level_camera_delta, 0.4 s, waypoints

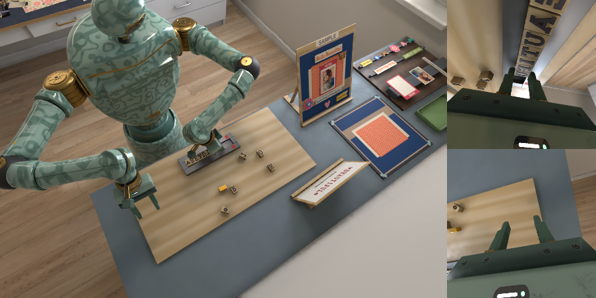R -218 780 188, 23 90 -38, -87 0 -50, 50. L 10 872 478, 38 89 24, -52 0 85, 29. Base. Camera 913, 3 88 47, 100 -3 0

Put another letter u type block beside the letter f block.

R499501500 L500500500500500499520 B500500501
